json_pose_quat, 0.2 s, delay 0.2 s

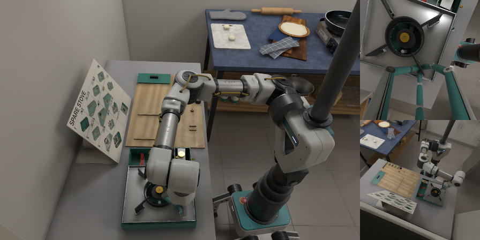R 516 133 109, 1 -13 -99, -95 32 -5, 0, tips 0 -6 198, 8 5 199, -4 1 198. Base. Camera 592 474 963, -12 -65 -75, -99 15 4
{"arm": {"position": [0.516, 0.133, 0.109], "rotation": [0.037, 0.579, -0.812, 0.056], "gripper": 0.000, "thumb": [0.000, -0.006, 0.198], "index": [0.008, 0.005, 0.199], "middle": [-0.004, 0.001, 0.198]}, "base": [0.000, 0.000, 0.000]}

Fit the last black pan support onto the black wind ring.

{"arm": {"position": [0.514, 0.134, 0.102], "rotation": [0.033, 0.578, -0.809, 0.099], "gripper": 0.007, "thumb": [0.000, 0.005, 0.194], "index": [-0.009, -0.005, 0.191], "middle": [0.012, -0.007, 0.191]}, "base": [0.000, 0.000, -0.001]}
